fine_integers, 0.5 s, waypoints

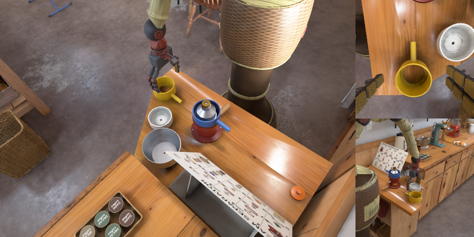R -275 -472 121, 1 0 -100, -22 -98 0, 132. Base. Camera 209 -1047 921, -35 43 -83, 87 49 -11
-27518,-47195,12125,-31224,3462,-185,13161,0,0,0

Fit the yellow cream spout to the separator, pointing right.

-31800,-45613,9747,-31245,3463,-6,13160,-7,-1,-3
